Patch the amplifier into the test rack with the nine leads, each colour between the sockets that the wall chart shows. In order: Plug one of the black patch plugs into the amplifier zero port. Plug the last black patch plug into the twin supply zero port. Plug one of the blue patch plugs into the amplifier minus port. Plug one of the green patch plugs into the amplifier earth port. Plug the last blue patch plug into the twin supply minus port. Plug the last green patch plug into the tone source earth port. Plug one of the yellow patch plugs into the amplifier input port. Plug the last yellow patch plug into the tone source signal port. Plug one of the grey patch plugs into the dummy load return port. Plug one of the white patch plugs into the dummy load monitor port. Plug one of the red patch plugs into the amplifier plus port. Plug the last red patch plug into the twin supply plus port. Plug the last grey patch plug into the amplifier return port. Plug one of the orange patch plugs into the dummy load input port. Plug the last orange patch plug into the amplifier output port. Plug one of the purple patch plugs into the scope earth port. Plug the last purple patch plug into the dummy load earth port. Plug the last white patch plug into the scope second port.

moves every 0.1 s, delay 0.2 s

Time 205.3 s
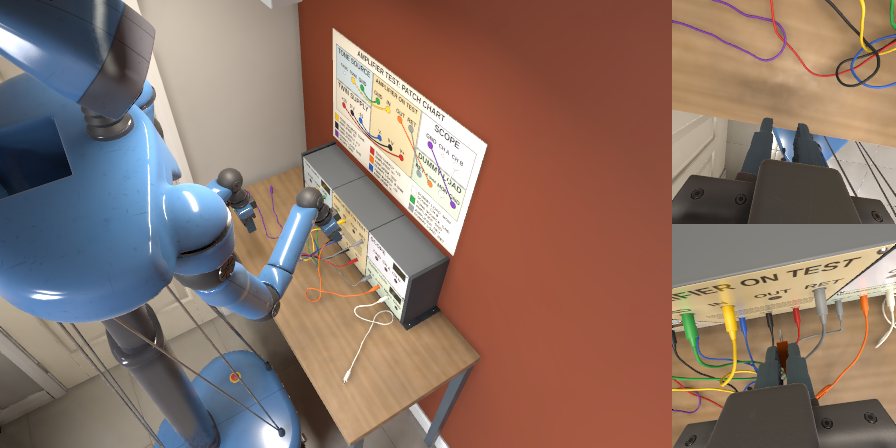C548 R501783491532593519552500415011e451749409 L426793511511599507553500415026e363752452

hold
hold
hold
hold
R504501503501501499500
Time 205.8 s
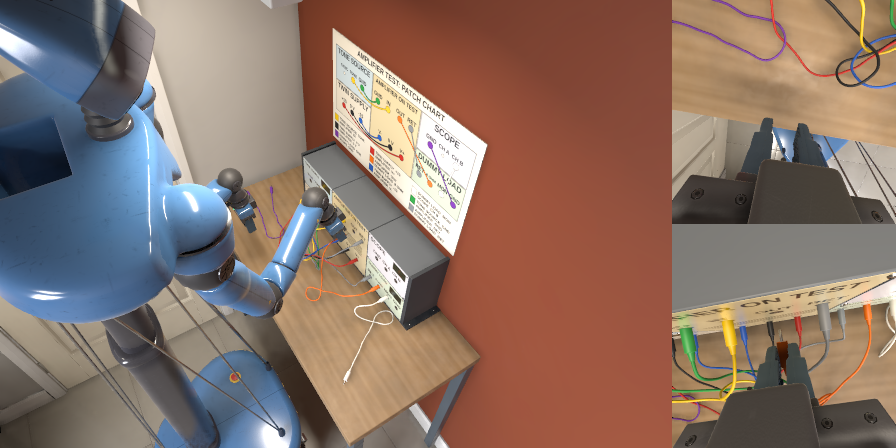C548 R503784493533592520553500415011e452749410 L426792511511599507553500415026e363752452

R508501505
R509500505
R509500506
R509500506
R509499506
